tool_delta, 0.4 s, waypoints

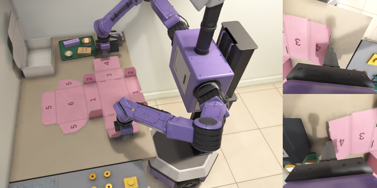R -170 1007 1121, 0 100 0, 25 0 -97, 0. L -33 1008 596, 0 100 0, 25 0 -97, 0. Base. Camera 1047, 3 77 64, 100 -4 0

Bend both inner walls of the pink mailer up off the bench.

R500576434500500500501 L501425433500500500500 B500500500
